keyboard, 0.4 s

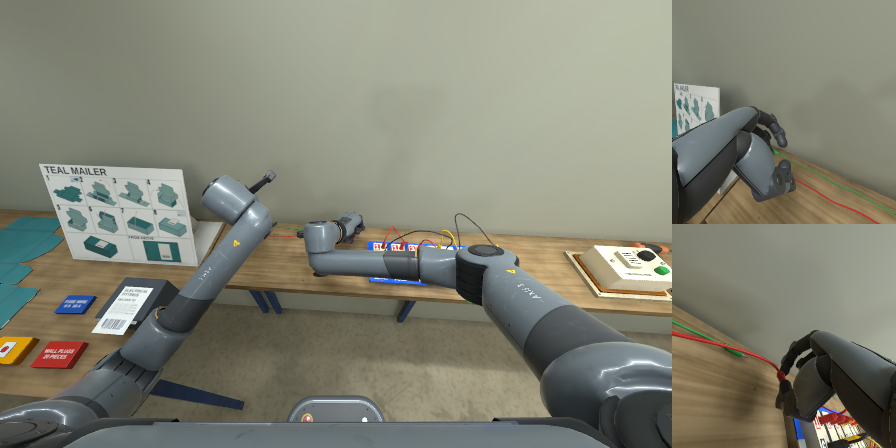R 61 580 475, 37 92 15, 42 -31 85, 0, tips 16 36 108, 25 56 109, 6 46 63, -14 43 56. L -224 437 465, 22 91 36, 72 10 -68, 9, tips 17 -29 107, 26 -64 109, 6 -44 75, -13 -40 67. Base. Head 0 48. Camera 624, 0 74 67, 100 0 0

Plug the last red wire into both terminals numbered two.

R> a3 r6 s5 i9 e10 j17 L> a7 f22 w7 k5 e10 j13
